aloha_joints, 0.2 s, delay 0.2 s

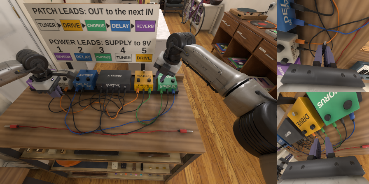R joints 98 3 -88 45 -77 82 -125, 683 24 157, 8 30 -95, -19 -93 -31, 16. L joints 107 68 -106 90 -84 90 126, 519 479 97, 0 0 -100, -97 -24 0, 9. Torso joints 227. Base. Camera 237 19 516, 66 16 -73, 23 -97 0
[1.875, 1.182, -1.856, 1.575, -1.458, 1.569, 2.193, 0.10, 1.708, 0.054, -1.529, 0.793, -1.341, 1.439, -2.187, 0.17, 0.227, 0.000, 0.000, 0.000]

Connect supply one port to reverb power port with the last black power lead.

[1.901, 1.188, -1.893, 1.538, -1.429, 1.561, 2.716, 0.00, 1.708, 0.053, -1.529, 0.792, -1.341, 1.439, -2.188, 0.17, 0.226, 0.000, 0.000, 0.000]
